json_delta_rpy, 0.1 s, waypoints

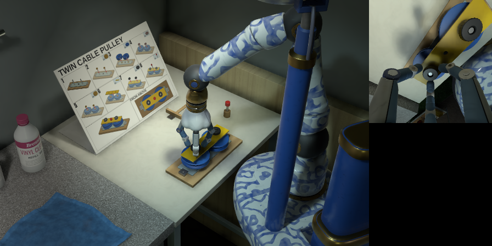R 262 255 85, 0 0 -100, -79 -62 0, 39, tips 0 -27 146, 23 14 147, -24 14 146. Base. Camera -831 706 1130, 73 -28 -63, -35 -94 0

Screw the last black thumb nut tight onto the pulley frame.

{"arm": {"position": {"x": 0.4, "y": 0.3, "z": -0.5}, "rotation": {"roll": 0.0, "pitch": 0.0, "yaw": -0.6}, "grip": 0.23, "thumb": {"thumb_x": 0.0, "thumb_y": 3.0, "thumb_z": 0.0}, "index": {"index_x": -3.5, "index_y": -2.5, "index_z": 0.0}, "middle": {"middle_x": 3.0, "middle_y": -1.5, "middle_z": 0.0}}, "base": {"forward": -0.3, "left": 0.2, "turn_left": 0.0}}
